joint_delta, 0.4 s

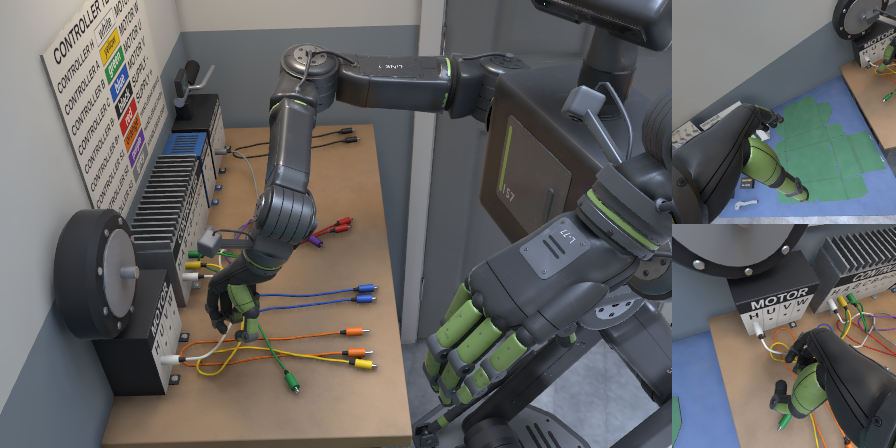R joints 98 15 -103 90 -108 80 -33, 544 3 947, 15 45 -88, 50 -80 -33, 16, tips 17 25 106, 17 69 108, 7 44 73, -10 42 64, -21 39 59. L joints 23 119 18 118 116 -79 34, 330 334 1232, 0 0 -100, -100 0 0, 96, tips 15 12 123, 21 -106 124, 4 -106 125, -13 -107 122, -28 -104 102. Torso joints 402. Base. Camera 540 620 1634, -19 -76 -63, -96 26 -2

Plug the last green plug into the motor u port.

R511547470623403396323499t500500500i500500500m500499501r500499501l500500500 Lt500500500m500500500 B500500500
